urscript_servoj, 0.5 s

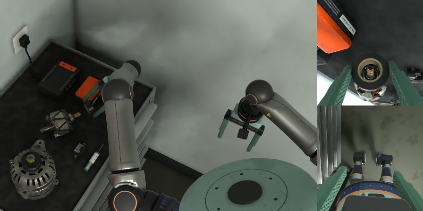R joints 139 1 -98 73 -42 98 -108, 345 45 346, 0 0 -100, 0 -100 0, 80. L joints -57 147 0 69 -57 74 -19, 405 561 73, -39 45 -80, -43 -86 -28, 61. Torso joints 342. Camera -424 66 1418, 57 17 -80, 44 -89 12
servoj([2.4178, 0.0218, -1.7049, 1.2818, -0.7281, 1.7138, -1.8772]) # right
rq_move(0) # right
servoj([-0.9885, 2.5596, 0.0086, 1.2111, -0.9951, 1.2848, -0.3402]) # left
rq_move(61) # left
set_torso([0.342])

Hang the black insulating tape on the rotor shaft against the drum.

servoj([2.4177, 0.0233, -1.7051, 1.2874, -0.7283, 1.7105, -1.8751]) # right
servoj([-1.0288, 2.5066, 0.0700, 1.1986, -1.0646, 1.2860, -0.3161]) # left
rq_move(93) # left
set_torso([0.344])
